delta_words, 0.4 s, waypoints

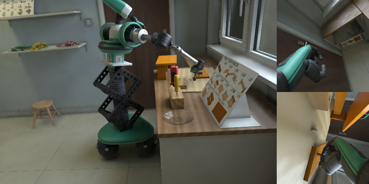R 460 508 1637, 64 54 55, -65 0 76, 0, tips 17 36 106, 19 54 108, 7 45 63, -10 43 56, -22 42 51. L 9 198 2313, -7 98 17, -96 -2 -28, 7, tips 17 -31 106, 18 -63 108, 7 -43 74, -10 -40 66, -21 -39 59. Base. Camera 1291, -3 36 93, 100 9 0

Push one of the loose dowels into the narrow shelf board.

R down 4 open 1t501509496i501493496m500500499r500500500l500500500 L right 0 open 1i500500500m500500500r500500500l500500500 B500500500
